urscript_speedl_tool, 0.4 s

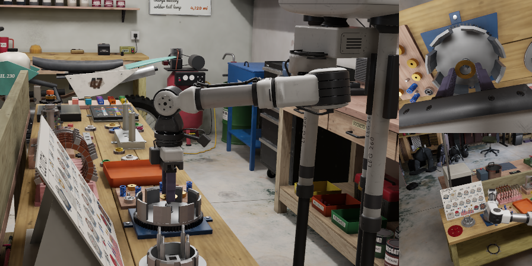R -64 435 1294, 0 100 0, 24 0 -97, 41. Base. Camera 511, 1 22 98, 100 -2 0

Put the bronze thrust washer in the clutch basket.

speedl(in_tool([-0.001, -0.001, 0.046, 0.00, 0.00, 0.00]), a=5)
rq_move(184)
set_base([0.000, 0.000, 0.000])
